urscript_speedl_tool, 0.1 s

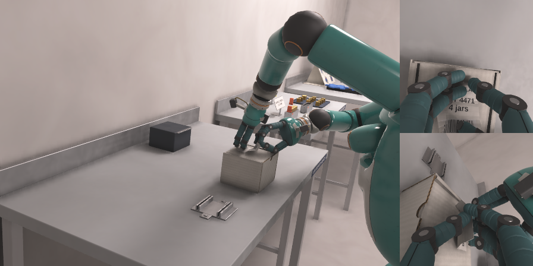R 219 363 1212, -85 27 -46, -39 -90 20, 0, tips 0 -2 143, 12 4 146, -12 4 145. L 168 379 1243, -18 93 33, 42 -23 88, 2, tips 0 11 146, 12 -10 147, -12 -6 144. Base. Camera 1355, 3 28 96, 100 -9 0

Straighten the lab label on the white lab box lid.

speedl(in_tool([0.000, 0.000, 0.000, 0.00, 0.00, 0.00]), a=5) # right
rq_move(255) # right
set_thumb([0.000, -0.032, 0.024]) # right
set_index([0.000, 0.017, 0.009]) # right
set_middle([0.000, 0.022, 0.020]) # right
speedl(in_tool([0.000, 0.000, 0.000, 0.00, 0.00, 0.00]), a=5) # left
rq_move(246) # left
set_thumb([0.000, 0.000, 0.000]) # left
set_index([0.000, 0.000, 0.000]) # left
set_middle([0.000, 0.000, 0.000]) # left
set_base([0.000, 0.000, 0.00])
